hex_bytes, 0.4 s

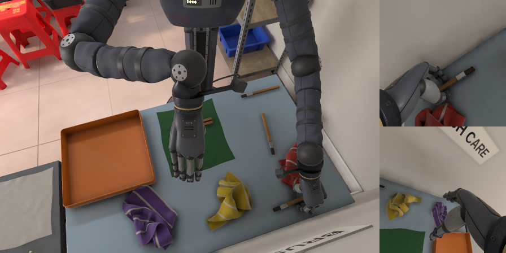R -2 524 187, 0 100 0, -3 0 -100, 96, tips 15 -12 123, 21 106 124, 4 106 125, -13 107 122, -28 104 102. L 361 831 121, 0 100 0, -34 0 94, 29, tips 15 -25 124, 24 -68 125, 6 -69 125, -10 -41 66, -21 -39 59. Base. Camera 847, -3 89 45, 100 3 0

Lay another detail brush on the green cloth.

8008008008008008000008008008008008008008008008008008008008008008007FF7FF805800800800D988027D280080082380180083C800800800800800800800800800800
